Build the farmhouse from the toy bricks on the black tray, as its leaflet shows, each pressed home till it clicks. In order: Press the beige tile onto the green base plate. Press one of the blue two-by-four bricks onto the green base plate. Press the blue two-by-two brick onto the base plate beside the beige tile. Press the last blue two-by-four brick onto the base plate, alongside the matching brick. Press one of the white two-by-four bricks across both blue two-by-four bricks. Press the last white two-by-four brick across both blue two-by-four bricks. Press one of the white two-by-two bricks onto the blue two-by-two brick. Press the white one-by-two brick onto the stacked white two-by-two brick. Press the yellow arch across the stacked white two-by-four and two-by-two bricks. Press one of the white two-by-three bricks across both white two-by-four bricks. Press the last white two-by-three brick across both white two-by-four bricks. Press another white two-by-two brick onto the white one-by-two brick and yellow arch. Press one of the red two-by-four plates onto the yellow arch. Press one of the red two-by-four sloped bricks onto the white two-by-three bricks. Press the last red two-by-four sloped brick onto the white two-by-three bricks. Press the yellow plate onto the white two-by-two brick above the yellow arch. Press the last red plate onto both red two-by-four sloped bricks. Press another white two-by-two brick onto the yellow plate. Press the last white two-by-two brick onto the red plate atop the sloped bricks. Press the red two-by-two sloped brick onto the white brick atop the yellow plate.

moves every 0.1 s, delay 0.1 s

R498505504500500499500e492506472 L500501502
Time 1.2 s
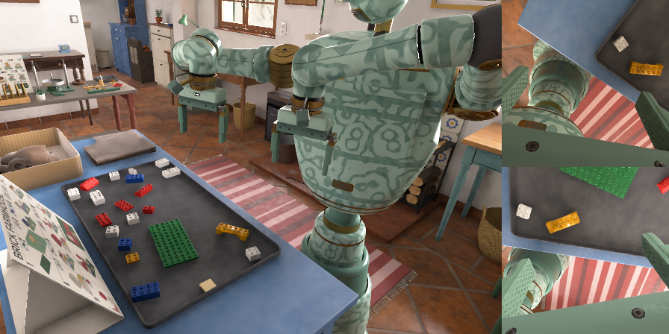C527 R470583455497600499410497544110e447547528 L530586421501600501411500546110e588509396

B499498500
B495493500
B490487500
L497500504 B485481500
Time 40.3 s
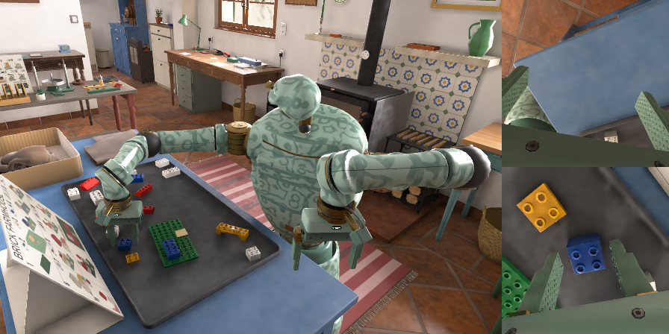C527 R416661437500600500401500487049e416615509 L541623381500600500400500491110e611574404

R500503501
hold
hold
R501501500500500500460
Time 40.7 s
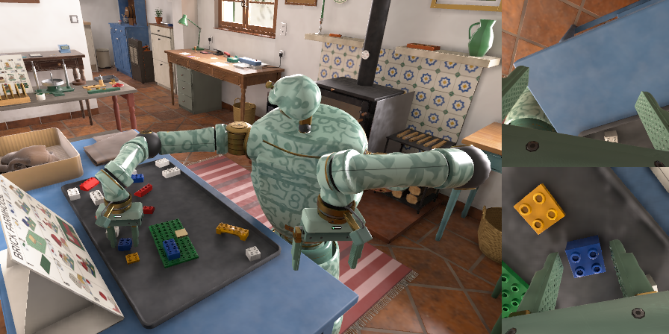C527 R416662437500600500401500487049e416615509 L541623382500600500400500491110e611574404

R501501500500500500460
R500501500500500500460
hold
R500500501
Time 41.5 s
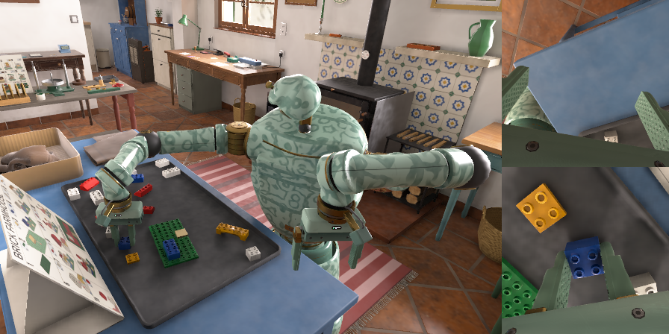C527 R416661437500600500401500487030e416615509 L541623381500600500400500491110e611574404

R520486517500492500500
R530488524500488500500
R536493528500486500500
R538498530501486499500
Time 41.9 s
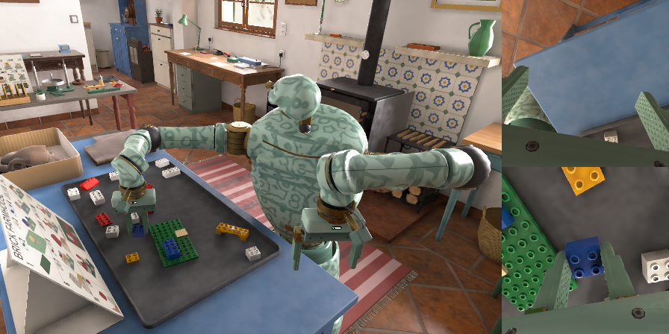C527 R426655445499600499404499474030e415613516 L541623382500600500400500491110e611574404

R535501528501487499500
R529504523501489499500
R520507516501492499500
R513507509501495499500
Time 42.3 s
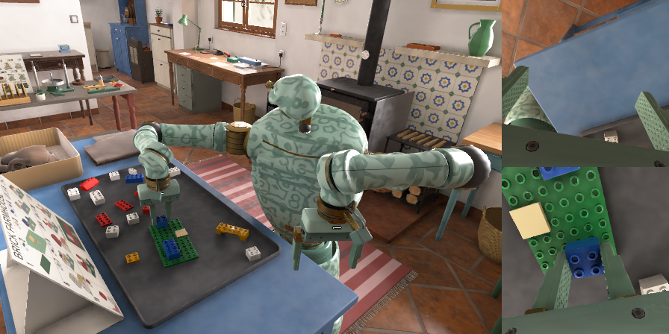C527 R439656457500600500410499457030e414612524 L541623382500600500400500491110e611574404

R506505504
R502503502500499500500
hold
hold
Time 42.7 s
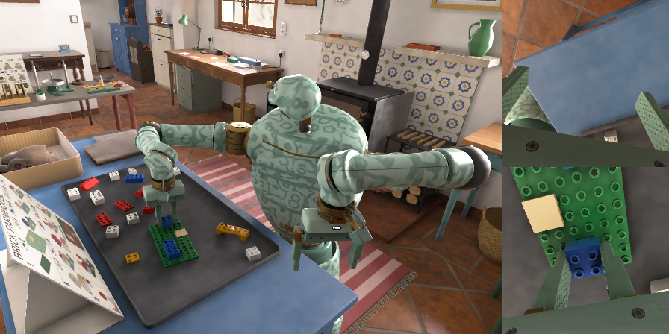C527 R441657458500600500411500454030e414613525 L541623381500600500400500491110e611574404

R500503501
R499505502
R499506502
R500505501
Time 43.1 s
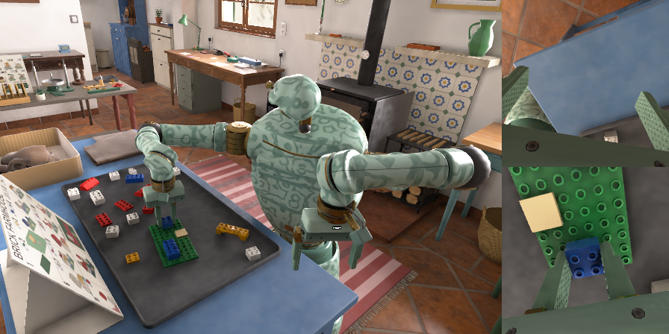C527 R441659459500600500411500454030e414613526 L541623382500600500400500491110e611574404

R500505500
R500505500
R501507500
R501510500
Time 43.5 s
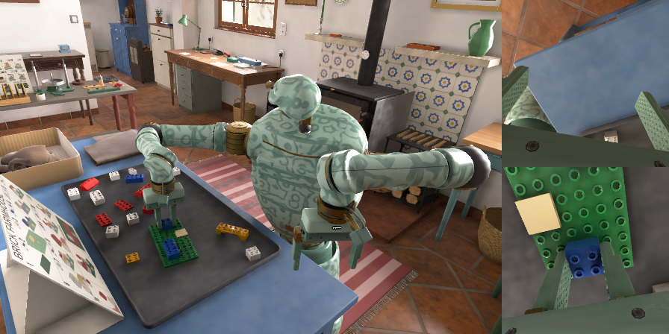C527 R441660459500600500411500454030e414614526 L541623382500600500400500491110e611574404

R500511501
R500511501
R500512501
R500511501
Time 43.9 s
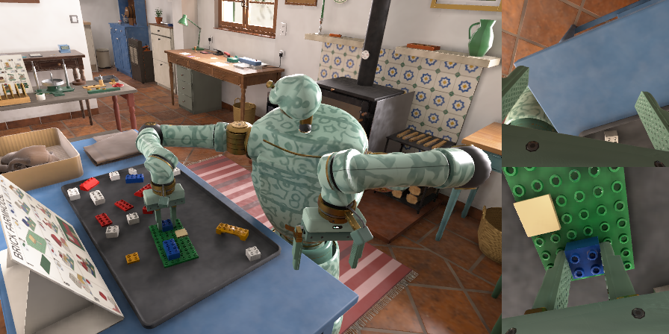C527 R441661459500600500411500454030e414615526 L542623382500600500400500491110e611574404

R500507501
R500503501
R500502501
hold
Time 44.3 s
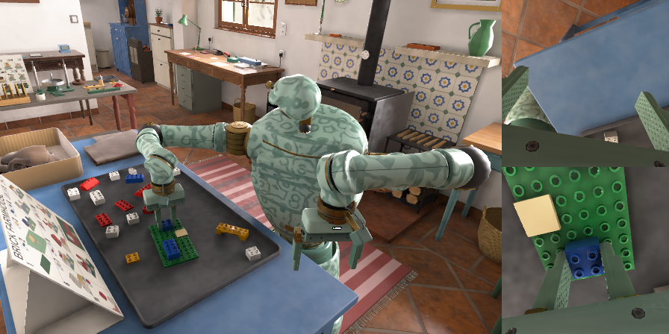C527 R441661459500600500411500454030e414615526 L541624381500600500400500491110e611574404

hold
hold
R501502501500500500510
R501502501500500500508
hold
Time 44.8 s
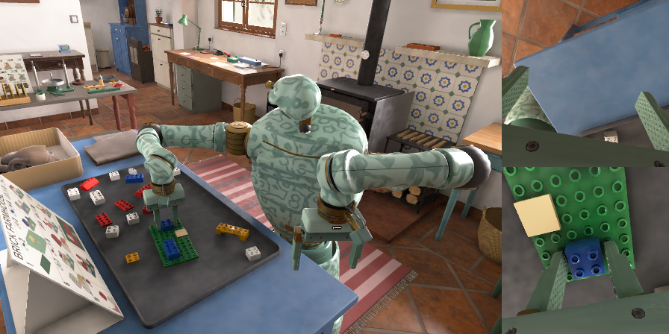C527 R441661459500600500411500454040e414615526 L541623381500600500400500491110e611574404

R500501500
R500499500
R500490500
R500481502
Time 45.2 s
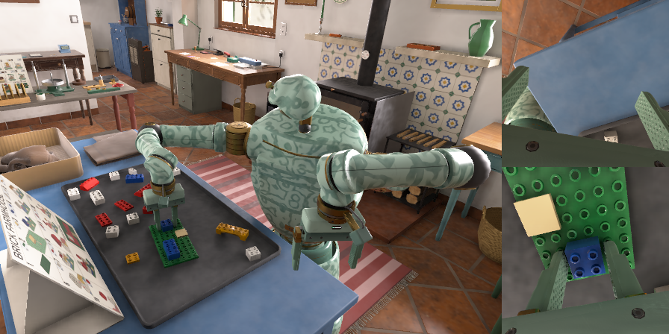C527 R441660459500600500411500454038e414614526 L541623382500600500400500491110e611574404

R497480507
R491484515500501500540
R482488530500503500540
R475492544500505500525
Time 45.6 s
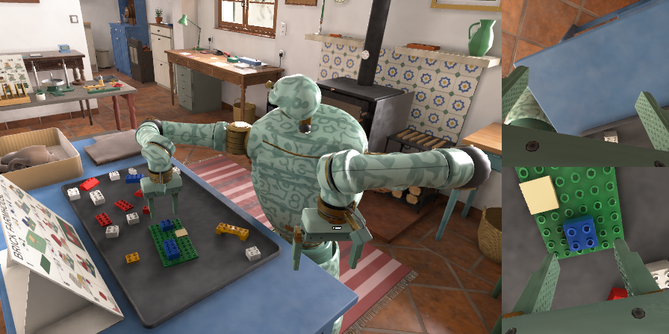C527 R438652463500600500411500455072e414611529 L541623381500600500400500491110e611574404

R470495553500506500500
R468499557501506500500
R466501559501505500500
R466503559501505500500
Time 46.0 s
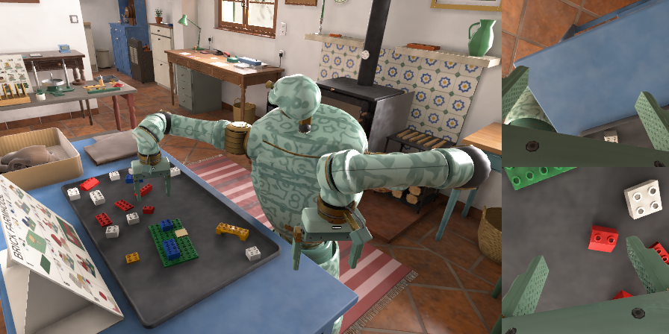C527 R424650485500600499407500462081e419612553 L541623382500600500400500491110e611574404

R466505560501505501500
R465507560501506501500e530507541
R465508560501506500500
R466509558501505500500
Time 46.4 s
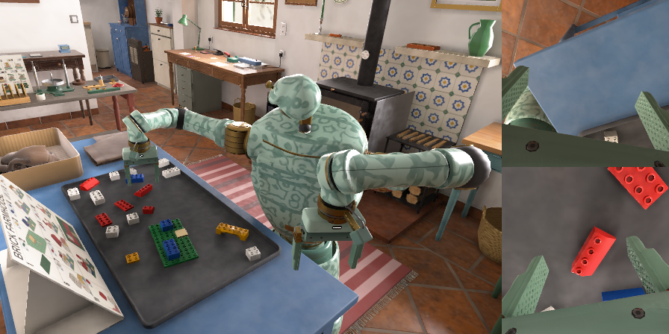C527 R408651509500600499405500470081e431614574 L541623382500600500400500491110e611574404

R471509552501505501500e521507520
R476509542501505501500e513508511
R483509529
R490509518501502500500
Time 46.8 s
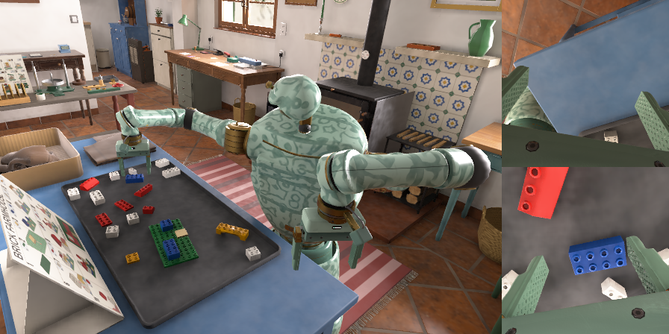C527 R396655528500600499403500476081e439617583 L541623382500600500400500491110e611574404

R495506509
hold
hold
hold
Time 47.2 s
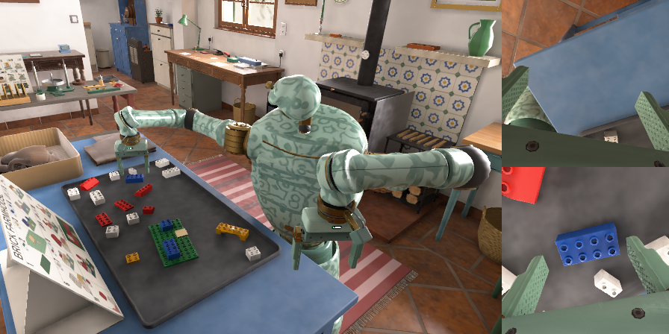C527 R394656531500600500403500477081e441618584 L541623382500600500400500491110e611574404

R499506500
R498510499
R498513499500499500500
R500513499
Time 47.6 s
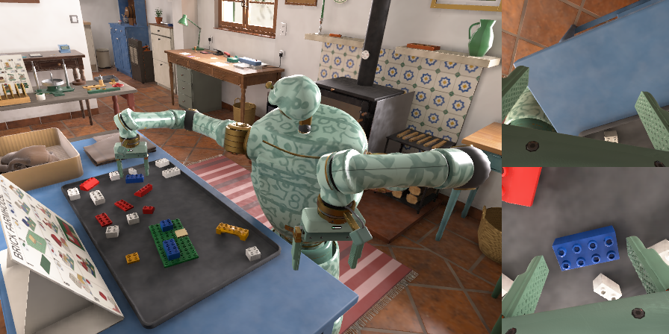C527 R393659531500600500403500477081e440619584 L541623382500600500400500491110e611574404

R500510500
R500507501500500501460
R500504501499500500460
R501502500499500500460
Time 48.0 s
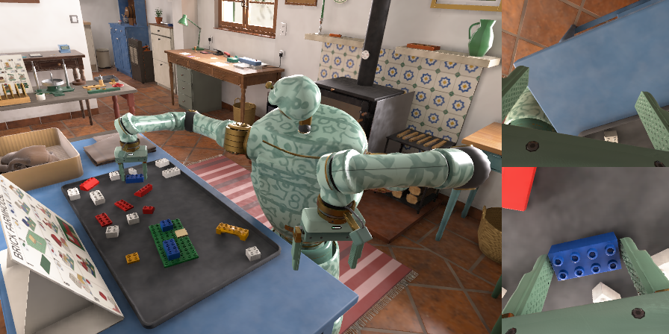C527 R393662531500600500403500476062e441620584 L541623382500600500400500491110e611574404

R501501500500500500490
R500501501500500500490
R500499501500500500490
R501495499e498498499
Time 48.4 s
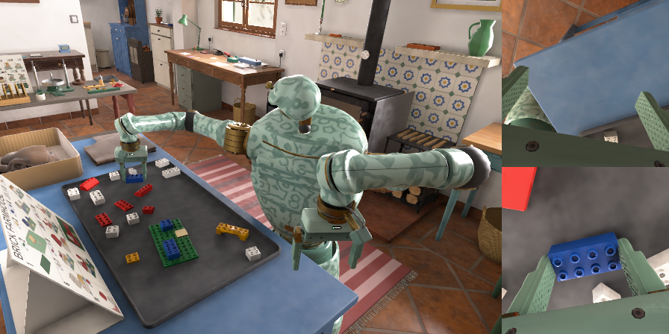C527 R393662531500600500403500476062e441620584 L541623382500600500400500491110e611574404

R505481493500496500500e495495496
R510468486500491500500
R518468471501483500500
R526473458501475500500
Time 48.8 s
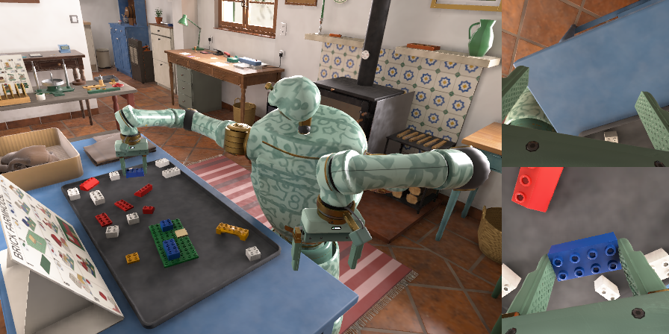C527 R396652527499600500405499468062e440618583 L541624381500600500400500491110e611575404

R532480450500471500500
R534486445500471499500
R535491443500471499500
R536496442499470499500
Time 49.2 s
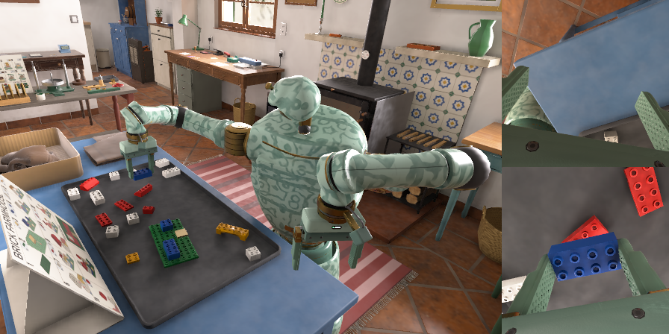C527 R410644505499600501426500432062e431612574 L541623382500600500400500491110e611575404

R537499442499470499500
R537502442499471499500e472498446
R536505443500471499500e476496441
R536507443499471500500e482495438
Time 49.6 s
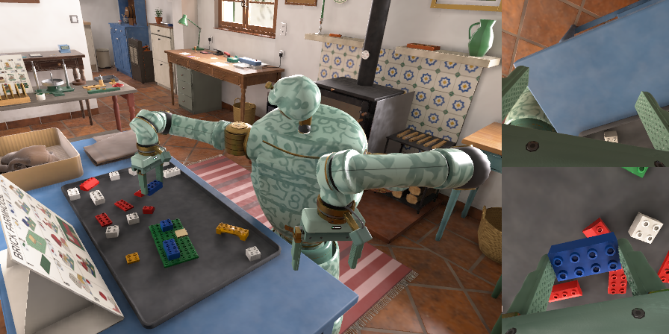C527 R427643482500600501462501408062e419612553 L541623381500600500400500491110e611574404

R536509442499471500500e486500435
R536510442499470500500
R536511442499470500500
R536511444499471500500
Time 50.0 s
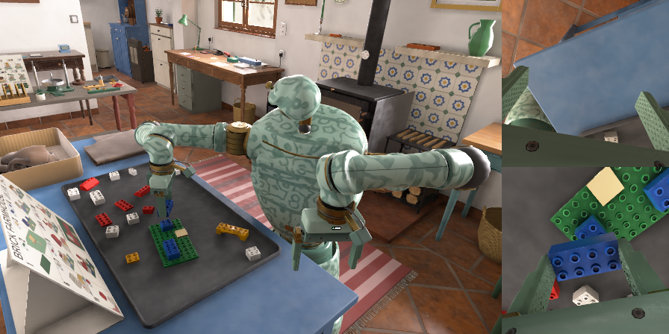C527 R444647455500600501510501401062e415613518 L541624381500600500400500491110e611574404

R532511451499474499500
R525512460499477499500
R517512472499483500500
R511511483499489500500
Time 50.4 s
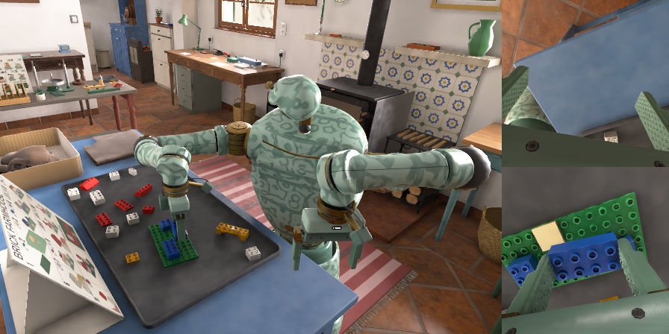C527 R455651439500600501540501408062e419616500 L541624381500600500400500491110e611574404

R506507492499495500500
hold
hold
hold
R500503501
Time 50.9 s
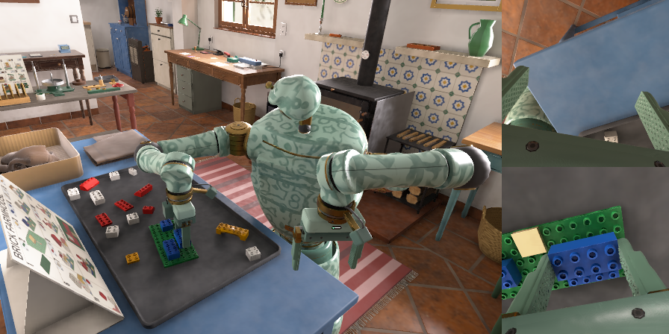C527 R458653436500600500546500411062e421619496 L541623382500600500400500491110e611574404

R500506501499500500500
R500508500
R500509500
R500510500
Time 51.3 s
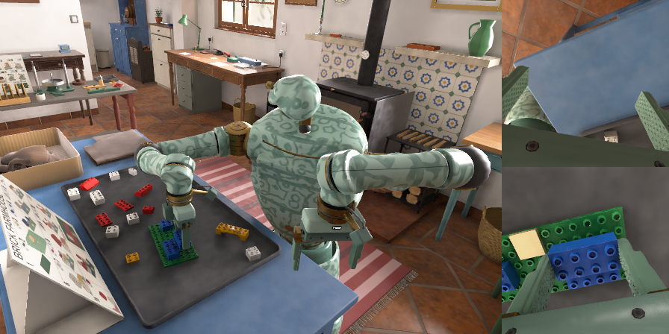C527 R457655436500600499546499411062e420621496 L541623381500600500400500491110e611574404

R500510500
R500507500
R500505501
R500505501
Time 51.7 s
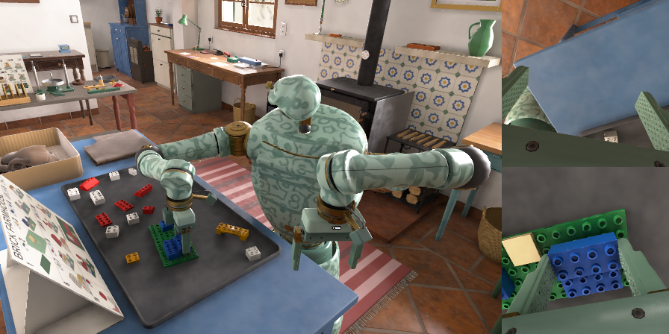C527 R457659436500600499546499411062e421623496 L541623381500600500400500491110e611574404

R500505501
R500508500
R500512500
R500515500e502510500
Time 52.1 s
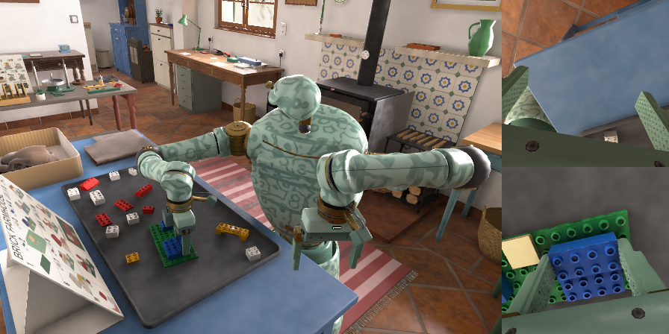C527 R457660436500600499546499411062e421624497 L541623382500600500400500491110e611574404

R500517500
R500516500
R500515500
R500509500
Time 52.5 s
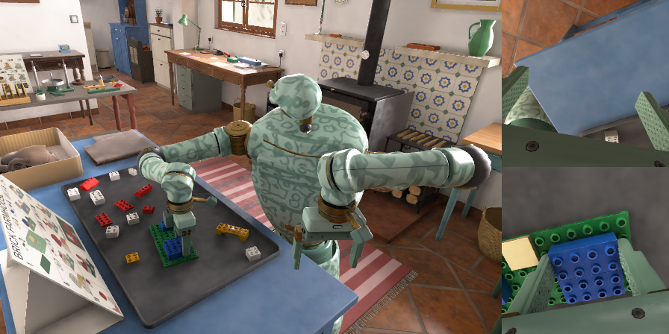C527 R457661436500600499546500411062e421626496 L542623382500600500400500491110e611574404

R500504500
R500502500
hold
hold
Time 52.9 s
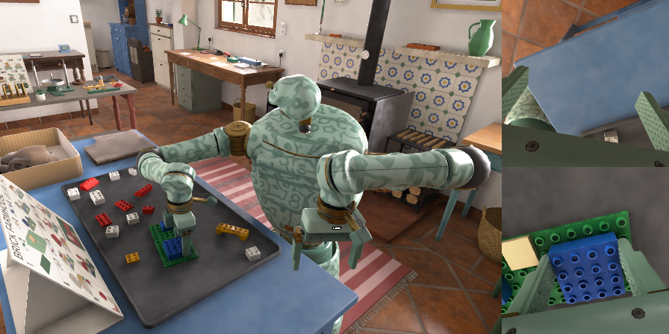C527 R457661436500600499546500411062e421625496 L541624382500600500400500491110e611574404

hold
R500502500500500500510
R500502500500500500508
R501500500
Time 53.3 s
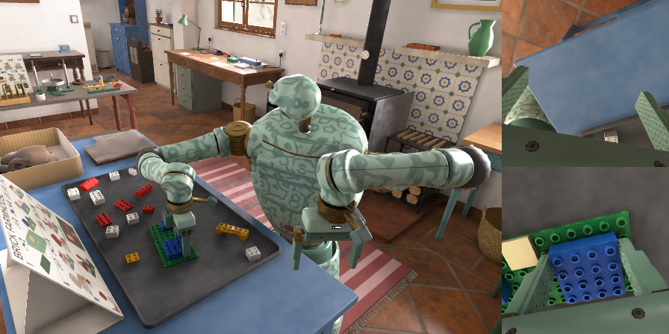C527 R457661436500600500546500411072e421625496 L541623382500600500400500491110e611574404

R501490501
R500481502
R496480508
R492484516500499500479
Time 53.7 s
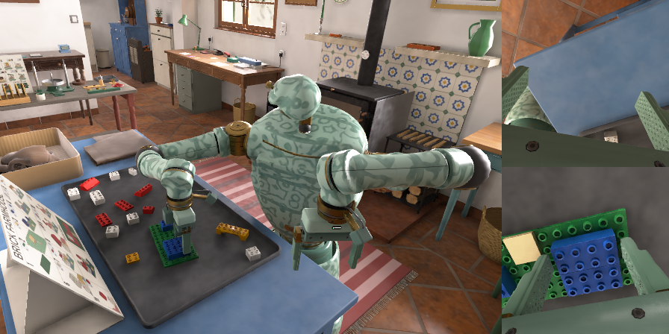C527 R457657436500600499546500411070e421622496 L541623381500600500400500491110e611574404

R485488532500497500500
R478490546500496500500
R474493557500497500500
R474496562501497500500
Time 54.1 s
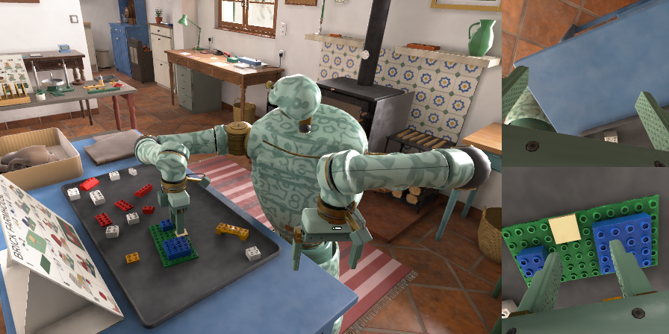C527 R450650448500600499549499413049e416618509 L541623381500600500400500491110e611574404

R476499564501496500500
R478501565501496500500
R479502566501496500500
R481503567502496500500
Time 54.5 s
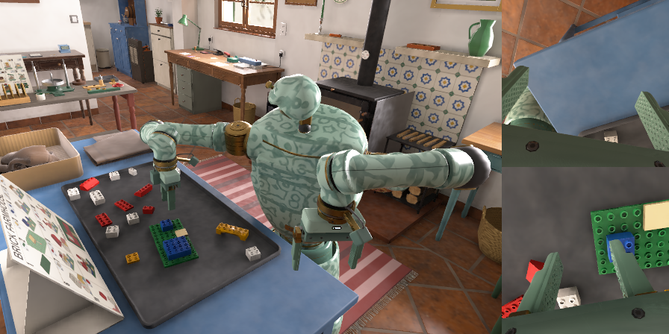C527 R439649474500600498554499416049e416615541 L541623381500600500400500491110e611574404

R484505568502497500500
R486506568501497500500
R488506568501496500500e556491562
R491507569501496500500e560501553
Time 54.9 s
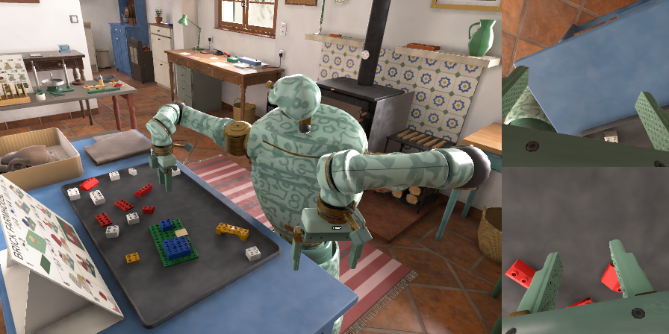C527 R430650502500600499558499419049e432607575 L541623382500600500400500491110e611574404

R493508569501497500500e562509545
R494508568501497500500e561513535
R497509560501497500500e552514524
R499509549501497500500e542513516
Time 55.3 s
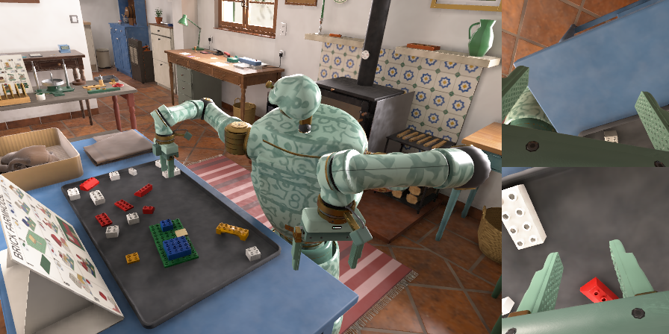C527 R426653531500600499562499422049e457611596 L541623382500600500400500491110e611574404

R499508535e527509508
R499508522502499500500e515506504
R499506510
hold
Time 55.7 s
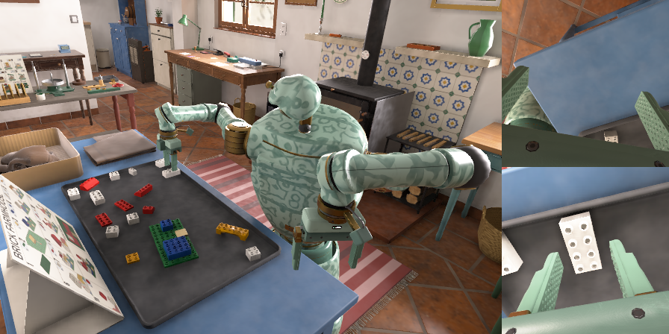C527 R425656546501600499565499424049e471617601 L541623382500600500400500491110e611574404

R500501501
hold
hold
R500505499
R500509498
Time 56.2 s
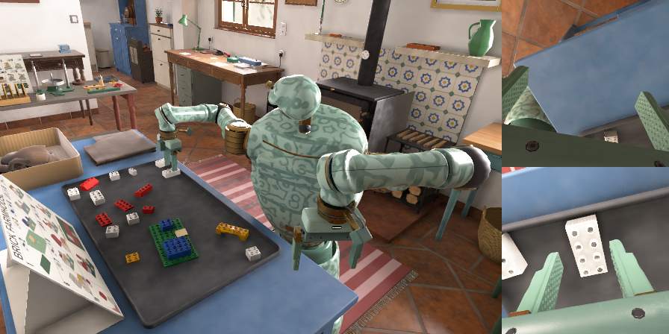C527 R425656547500600500565500424049e471617601 L541623382500600500400500491110e611574404

R501512499
R501513500
R500510500
R500507500500499500460
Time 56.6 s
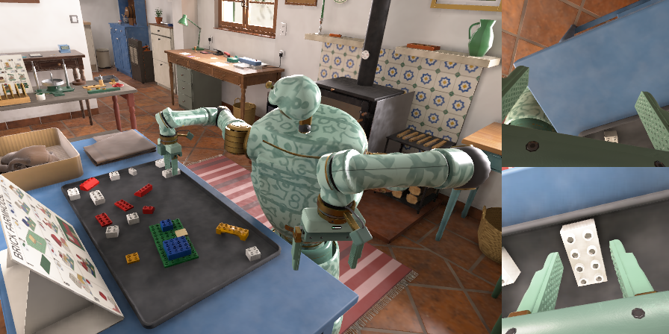C527 R425661546501600500565500424049e471621601 L541623382500600500400500491110e611574404

R500504501500500501460
R500502501500500501460
R500501501500500500490
R500500500500500500490
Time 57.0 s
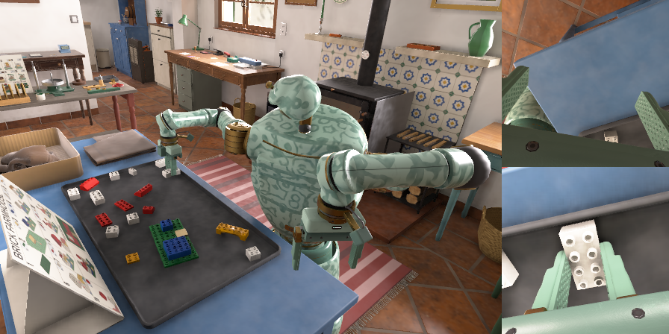C527 R425662546500600500565500424030e471621601 L541623382500600500400500491110e611574404

R500494500500500500490
R501487499
R501484493
R500485483500501500500e483483496
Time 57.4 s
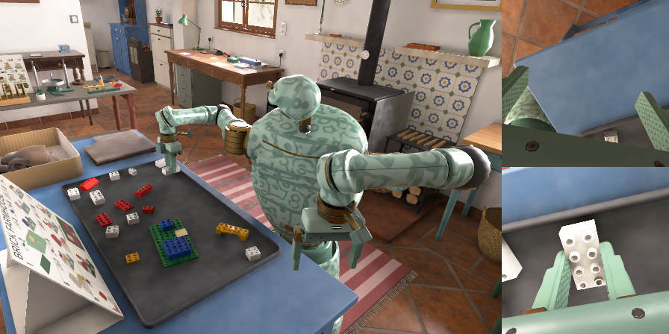C527 R425658546500600500565500424030e471618601 L541623382500600500400500491110e611574404

R500488466499502500500e469481490
R500490451499503500500e456477483
R502491441500504500500e445477474
R504493436499504500500e441482465
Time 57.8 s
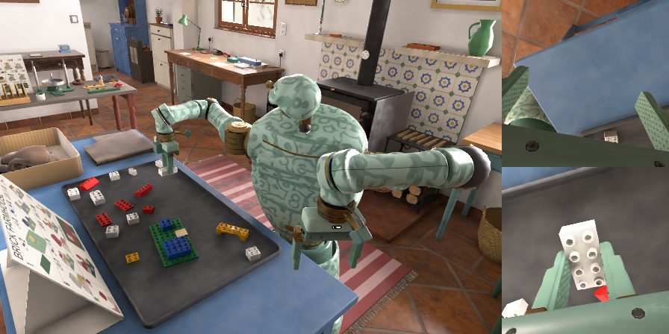C527 R426652530500600501562501422030e458610596 L541623382500600500400500491110e611574404

R506495434499504500500e440489456
R508497434499504500500e441499448
R510498434499503500500
R511499435499503500500
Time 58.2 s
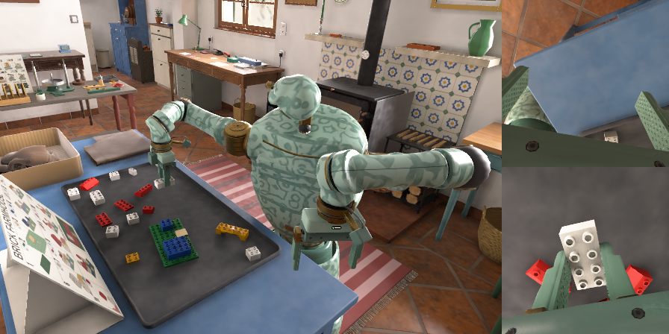C527 R430650502500600501558501418030e434606577 L541623382500600500400500491110e611574404

R513500436498504500500
R515501436498504500500
R516502436499504500500e478519422
R518502436499504500500
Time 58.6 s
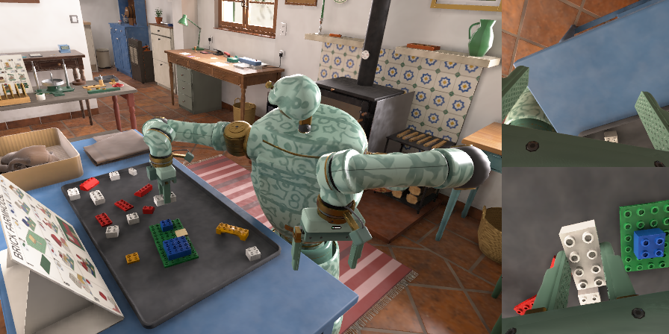C527 R437649475501600500554500416030e417615545 L541623382500600500400500491110e611574404

R520503437499504501500e495501428
R521504439499504501500e502496432
R520504446499503500500
R517504457499503500500
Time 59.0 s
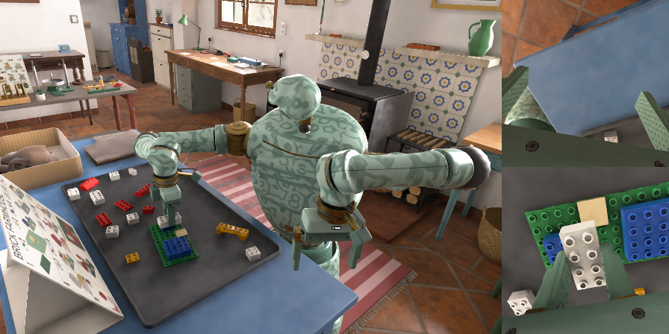C527 R447650449500600501549501413030e415618514 L541623381500600500400500491110e611574404

R512505471
R507506482
R502504492499501501500
R500502498
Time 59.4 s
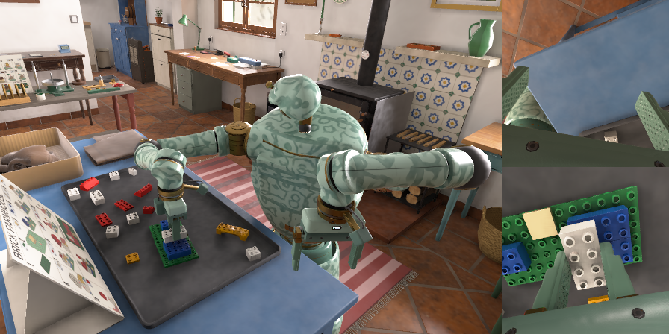C527 R452652438500600501547500412030e419619500 L541623381500600500400500491110e611574404

hold
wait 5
R500502501
R500504501
R500505500501500500500
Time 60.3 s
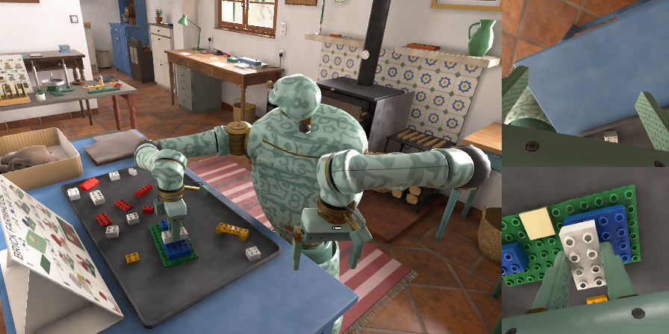C527 R452653438500600500546500411030e419619499 L541623381500600500400500491110e611574404

R500505500
R501505500
R501506501
R500508501
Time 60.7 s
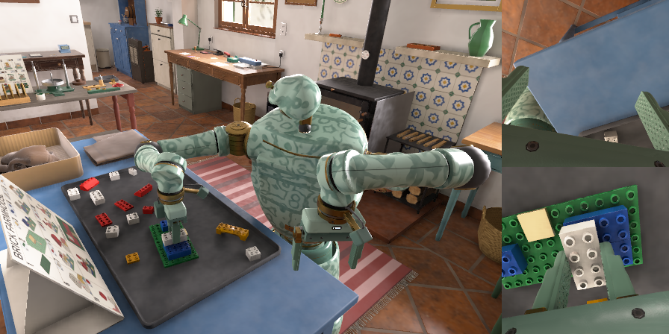C527 R452654438500600501546501411030e419620499 L541623381500600500400500491110e611574404

R500511501
R500515501
R500518501
R500516501
